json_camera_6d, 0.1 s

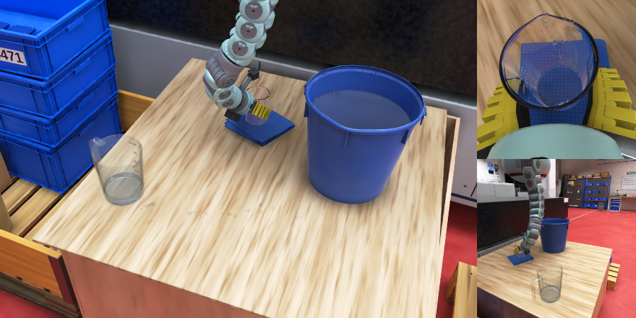R 46 -150 1430, 49 12 87, 76 43 -49, 60. Camera 1444, 2 -76 -65
{"arm": {"position": [0.046, -0.150, 1.430], "rotation": [0.427, -0.897, -0.117, 0.763, 0.427, -0.486], "gripper": 0.060}}

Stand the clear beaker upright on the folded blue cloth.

{"arm": {"position": [0.046, -0.145, 1.434], "rotation": [0.428, -0.896, -0.114, 0.762, 0.426, -0.488], "gripper": 0.051}}
